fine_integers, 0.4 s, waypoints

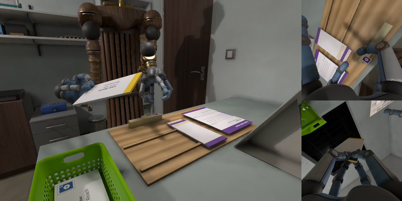R 732 -286 233, 87 47 14, -26 20 95, 5, tips 0 -13 177, 11 -2 176, -2 12 176, -12 1 176. L 667 21 131, 42 2 -91, -13 -99 -9, 41, tips 0 33 166, 144 0 159, 0 -28 161, -144 0 158. Base. Camera 1309 -275 330, -90 35 -26, 37 93 -2
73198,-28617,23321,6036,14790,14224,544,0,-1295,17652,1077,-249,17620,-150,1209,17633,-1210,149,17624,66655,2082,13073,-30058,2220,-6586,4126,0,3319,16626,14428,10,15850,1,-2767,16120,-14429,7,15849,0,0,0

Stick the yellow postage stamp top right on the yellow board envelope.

73217,-28539,23307,2552,14963,10764,0,-300,1402,15654,-2324,1957,14719,744,-2687,14334,2590,-1747,14223,65343,284,11461,-30654,-564,-5163,4192,0,3008,16302,14587,10,15773,0,-3048,16325,-14591,7,15769,-2,4,-3
